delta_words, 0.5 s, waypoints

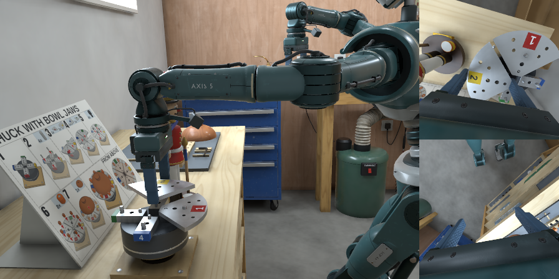R 313 120 1338, 0 100 0, -61 0 -79, 110. L -118 279 676, 0 100 -1, -12 -1 -99, 88. Base. Camera 403, -1 26 97, 100 6 0

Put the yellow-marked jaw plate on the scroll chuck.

R right 0 L right 1 down 9 near 1 close 10
